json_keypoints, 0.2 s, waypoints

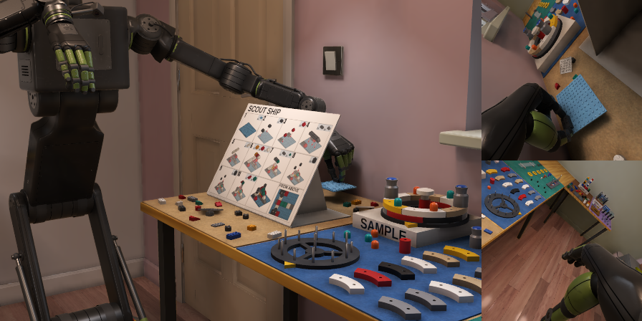R 492 -164 347, 0 0 -100, 100 0 0, 96, tips 15 -12 123, 21 106 124, 4 106 125, -13 107 122, -28 104 102. L 522 588 59, 2 18 -98, -99 12 0, 9, tips 15 -29 124, 15 -63 126, 6 -45 63, -10 -43 56, -22 -42 51. Base. Camera 1793 -647 416, -81 57 -17, 57 82 -1
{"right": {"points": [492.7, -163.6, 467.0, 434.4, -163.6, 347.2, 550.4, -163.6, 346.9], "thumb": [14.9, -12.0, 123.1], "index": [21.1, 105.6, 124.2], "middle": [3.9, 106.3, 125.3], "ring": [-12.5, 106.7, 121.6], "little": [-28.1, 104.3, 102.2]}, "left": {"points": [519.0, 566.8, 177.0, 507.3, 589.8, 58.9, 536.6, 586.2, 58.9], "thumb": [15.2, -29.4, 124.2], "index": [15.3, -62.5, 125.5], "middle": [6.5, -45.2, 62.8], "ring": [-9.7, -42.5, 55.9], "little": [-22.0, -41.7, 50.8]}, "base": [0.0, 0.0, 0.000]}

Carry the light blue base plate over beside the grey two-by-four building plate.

{"right": {"points": [492.9, -163.8, 467.0, 434.6, -163.7, 347.2, 550.6, -163.8, 346.8]}, "left": {"points": [537.0, 556.6, 225.4, 530.2, 583.6, 108.3, 549.9, 580.5, 108.1], "thumb": [16.9, -47.0, 118.7], "index": [18.1, -45.5, 119.8], "middle": [6.4, -45.4, 62.9], "ring": [-9.8, -42.7, 55.6], "little": [-21.6, -41.7, 50.7]}}
